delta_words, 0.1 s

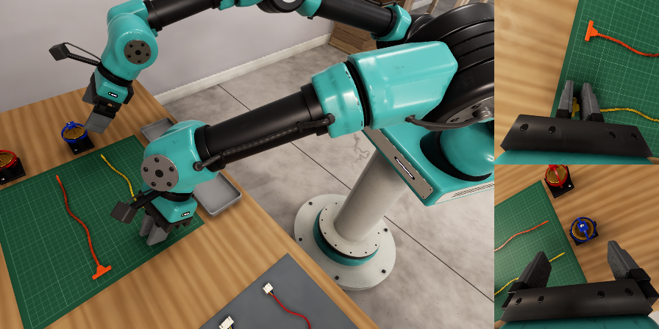R -323 405 496, -59 77 -25, -39 0 92, 94. L -145 479 242, -38 85 -37, -71 -1 70, 14. Camera 1351, 5 75 66, 100 -6 0

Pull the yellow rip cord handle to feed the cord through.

R right 0 L down 1 tipaway 0 close 14
